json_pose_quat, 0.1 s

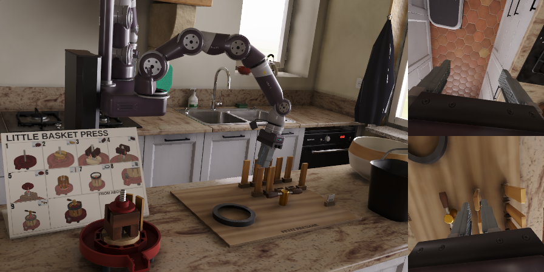R 433 -418 144, -21 1 -98, 1 100 1, 22. L 192 416 353, 0 0 -100, 0 100 0, 94. Base. Camera -546 -1574 623, 50 82 -26, 86 -50 10
{"right": {"position": [0.433, -0.418, 0.144], "rotation": [0.104, -0.005, -0.995, -0.003], "gripper": 0.022}, "left": {"position": [0.192, 0.416, 0.353], "rotation": [0.001, 0.000, -1.000, 0.000], "gripper": 0.094}, "base": [0.000, 0.000, 0.000]}

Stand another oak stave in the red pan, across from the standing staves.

{"right": {"position": [0.430, -0.418, 0.130], "rotation": [0.103, -0.005, -0.995, -0.002]}}
